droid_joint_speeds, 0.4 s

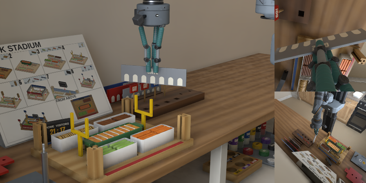R joints -14 -17 33 111 -12 41 54, 517 211 186, 1 -1 -100, -56 -83 0, 11. Torso joints 910. Base. Camera -335 1132 456, 68 -68 -27, -71 -71 0

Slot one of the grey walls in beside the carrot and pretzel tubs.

[-0.19, -0.19, -0.03, 0.14, 0.01, -0.09, 1.15, 0.93, 0.001, 0.000, 0.000, 0.000]
